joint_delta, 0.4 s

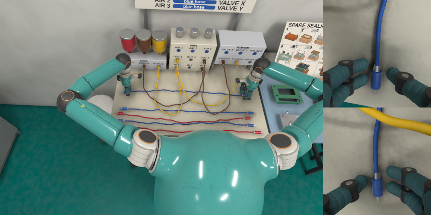R joints 92 79 -69 110 91 -85 54, 479 -278 20, 0 -2 -100, 100 -2 0, 23, tips 0 -20 145, 12 19 147, -12 19 147. L joints 84 87 -64 105 92 -83 48, 483 361 20, 1 2 -100, -99 -15 -2, 23, tips 0 20 145, 12 -19 147, -12 -19 147. Torso joints 414. Base. Camera -169 184 951, 51 -1 -86, 2 -100 2

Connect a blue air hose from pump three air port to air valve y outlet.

R491495497496491509500486t500511496i500491497m500491497 L492495497497492510500486t500489496i500509497m500509497 B500500500
